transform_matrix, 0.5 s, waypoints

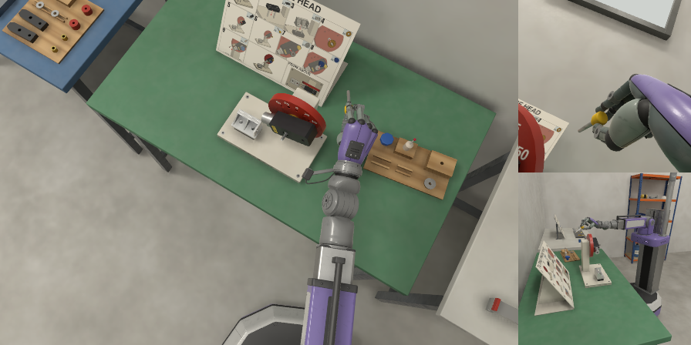R 812 -35 329, 90 -2 -45, 43 -19 88, 13, tips 15 32 121, 24 61 123, 6 58 122, -8 29 64, -17 31 57. Base. Camera 391 129 1201, 27 4 -96, 11 -99 -1
matrix: 0.098 0.435 0.895 0.812 0.982 -0.189 -0.016 -0.035 0.162 0.880 -0.445 0.329; gripper: 0.013; thumb: 0.015 0.032 0.121; index: 0.024 0.061 0.123; middle: 0.006 0.058 0.122; ring: -0.008 0.029 0.064; little: -0.017 0.031 0.057
base: 0.000 0.000 0.000

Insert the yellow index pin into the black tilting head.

matrix: 0.173 0.066 0.983 0.728 0.970 -0.181 -0.159 0.068 0.168 0.981 -0.095 0.326; gripper: 0.000; thumb: 0.017 0.052 0.114; index: 0.022 0.050 0.120; middle: 0.006 0.050 0.118; ring: -0.008 0.029 0.063; little: -0.016 0.030 0.057
base: 0.000 -0.001 0.000
